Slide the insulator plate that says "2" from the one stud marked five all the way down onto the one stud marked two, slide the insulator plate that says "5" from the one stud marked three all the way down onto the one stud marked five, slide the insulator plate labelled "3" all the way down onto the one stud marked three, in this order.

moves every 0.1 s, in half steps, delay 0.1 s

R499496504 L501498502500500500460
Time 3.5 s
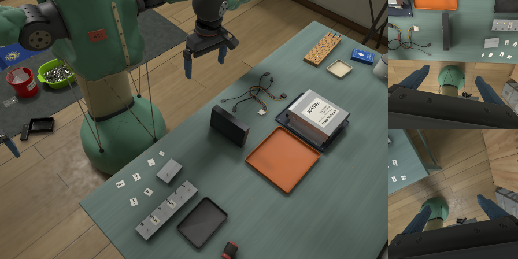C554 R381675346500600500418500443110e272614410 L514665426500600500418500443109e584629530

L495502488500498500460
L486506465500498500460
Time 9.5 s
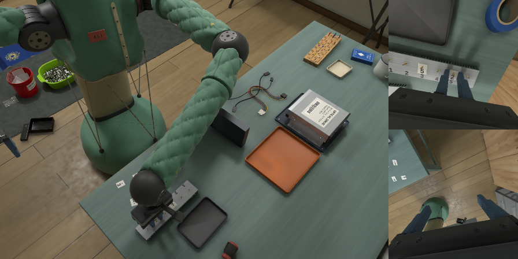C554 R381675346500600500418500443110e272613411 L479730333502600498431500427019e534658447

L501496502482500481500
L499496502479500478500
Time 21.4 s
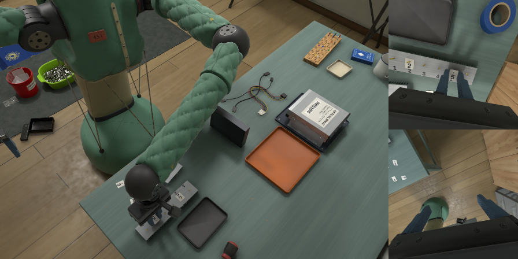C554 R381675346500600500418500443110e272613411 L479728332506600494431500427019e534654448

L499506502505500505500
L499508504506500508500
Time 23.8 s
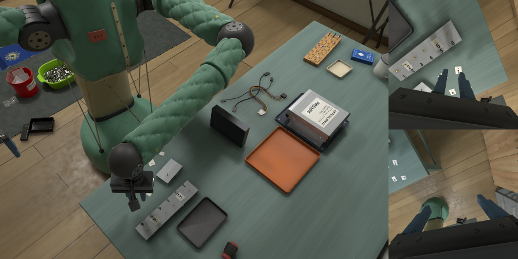C554 R381675346500600500418500443110e272613411 L463721349500600500401500514025e538654451

L454500550500576500500e499518496
L456502549500576500500e499520496
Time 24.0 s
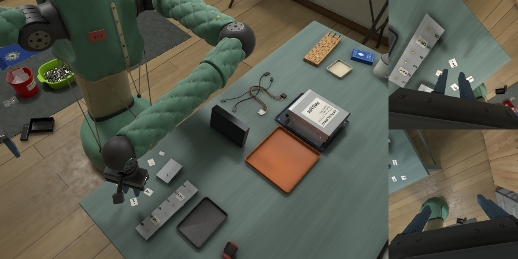C554 R381675346500600500418500443110e272613411 L458721354500600499409501541025e539654451

L457506547502574501500e494518492
L460510541502566501500e494520492
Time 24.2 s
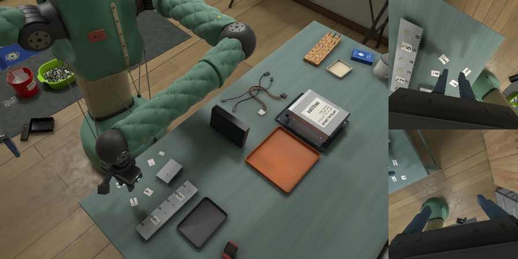C554 R381675346500600500418500443110e272613411 L454722359500600500423500564025e540655452

L466512535500556500500e494520492
L476514527500540500500e494520492
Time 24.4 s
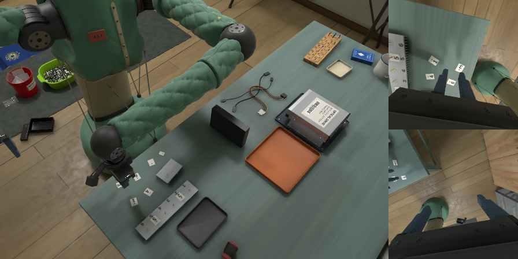C554 R381675346500600500418500443110e272613411 L450724362500600500439500579025e540657451

L487512519500526500500
L493506511
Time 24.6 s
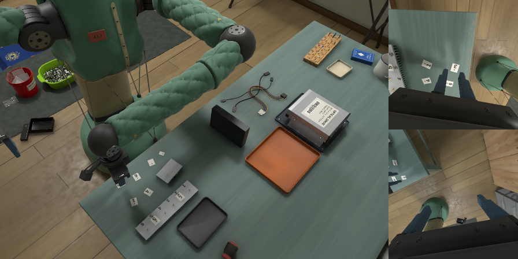C554 R381675346500600500418500443110e272613411 L449726364500600500447500585025e540658451

hold
hold
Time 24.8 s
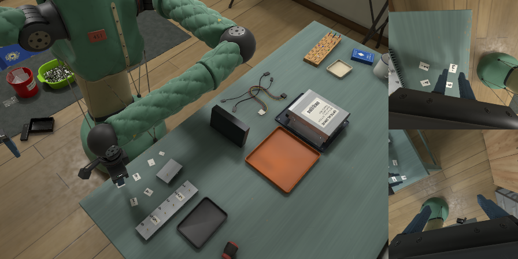C554 R381675346500600500418500443110e272613411 L448726364500600500448500585025e540658451

hold
L501512502
L503528503
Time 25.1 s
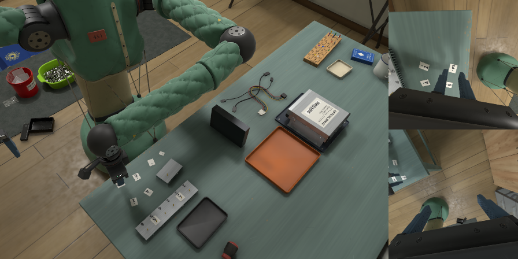C554 R381675346500600500418500443110e272613411 L448727364500600500448500585025e540659451

L503532503
L501524502
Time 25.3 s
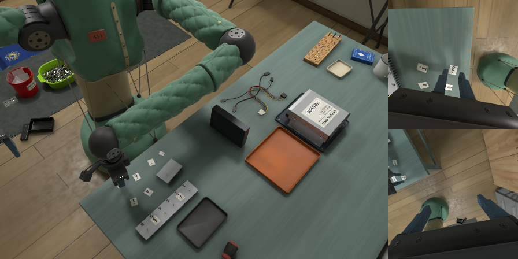C554 R381675346500600500418500443110e272613411 L449731364500600500448500585025e540661451

L501518502
L501514504
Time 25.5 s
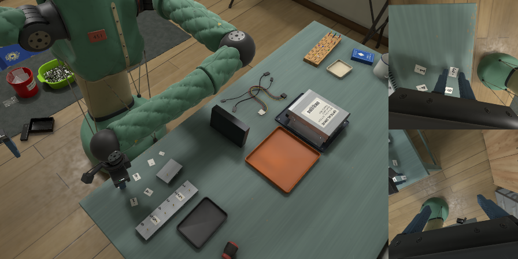C554 R381675346500600500418500443110e272613411 L449733364500600500448500585025e540662451

L499508504
L499502502
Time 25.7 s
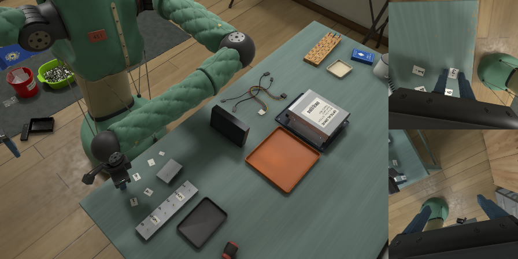C554 R381675346500600500418500443110e272613411 L449734364500600500448500585025e540663451

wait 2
L499502502500500500497
hold
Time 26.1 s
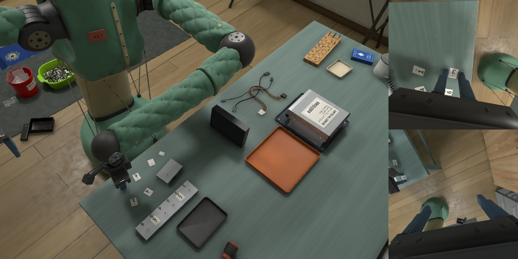C554 R381675346500600500418500443110e272613410 L449734364500600500448500585025e540663451

hold
L499502502500500500497
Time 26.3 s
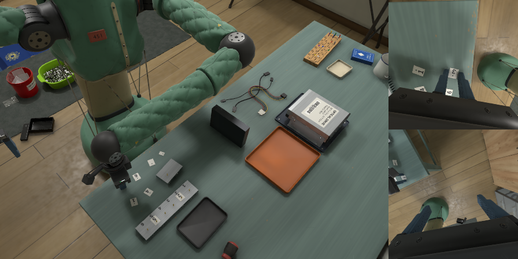C554 R381675346500600500418500443110e272613410 L449734364500600500448500585022e540663451

hold
L499502502500500500497
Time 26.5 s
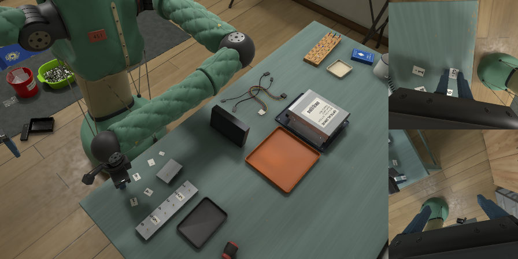C554 R381675346500600500418500443110e272613410 L449734364500600500448500585019e540663451

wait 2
L499502502500500500496
L501502504500500500509
hold
L501500504503500497500
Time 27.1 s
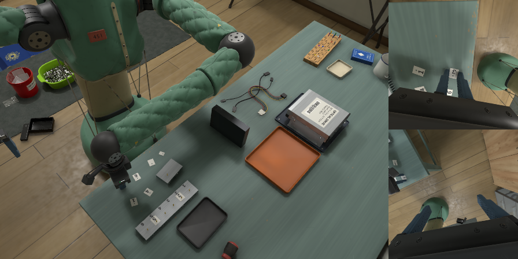C554 R381675346500600500418500443110e272613410 L449734364500600500448500585019e540663451

L499500502506500491500e474492483
L499500502508500486500
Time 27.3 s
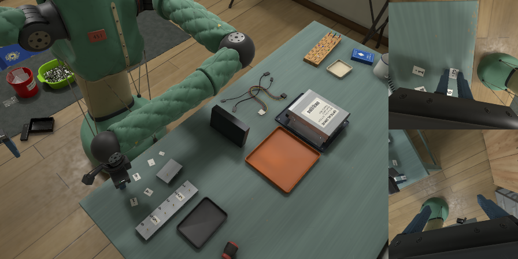C554 R381675346500600500418500443110e272613411 L449734364502600501448500585019e538662449

L501498502511500480500
L501498502515500475500
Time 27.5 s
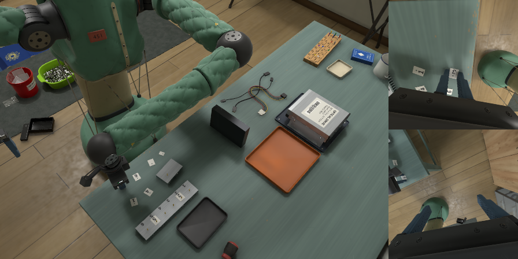C554 R381675346500600500418500443110e272613410 L448734364507600504448500585019e534659447

L501498502518500472500
L499498504518500472500
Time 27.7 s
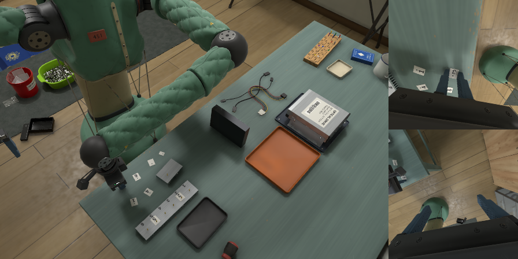C554 R381675346500600500418500443110e272613410 L449733364516598510448500585019e529657444

L499498504514500477500
L499498504507500487500
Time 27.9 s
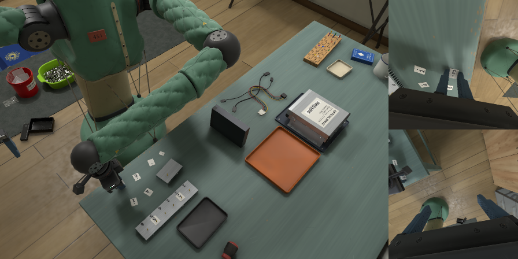C554 R381675346500600500418500443110e272613410 L449733364526595516448500585019e523655441

L501500502
hold
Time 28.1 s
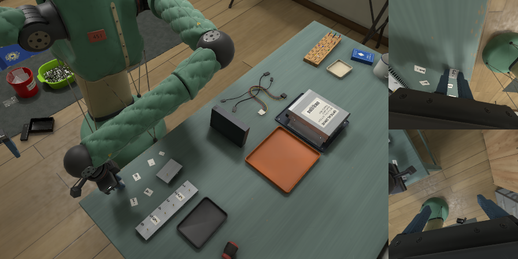C554 R381675346500600500418500443110e272613410 L448733364529594518448500585019e522655441

hold
L501496502492500514500e520508509
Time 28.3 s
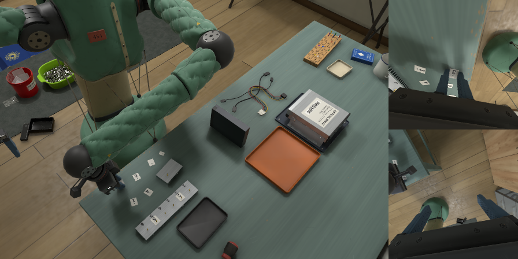C554 R381675346500600500418500443110e272613411 L448733364529594518448500585019e522655441

L501490502485500525500
L503480503483500526500
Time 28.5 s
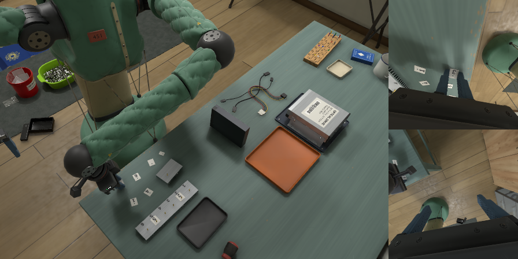C554 R381675346500600500418500443110e272613410 L448733364523596515448500585019e527655444

L501470504487500519500
L501460504493500511500
